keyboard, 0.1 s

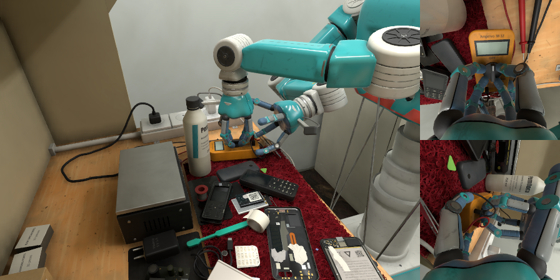R 81 345 579, -92 32 -24, -40 -67 62, 126, tips 0 -46 127, 98 0 106, 0 96 108, -58 0 123. L 43 361 579, 1 100 -4, -70 3 71, 22, tips 0 23 123, 19 0 123, 0 -13 123, -19 0 123. Camera 411, -4 52 85, 100 7 0

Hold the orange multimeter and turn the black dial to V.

R> x13 L> x15
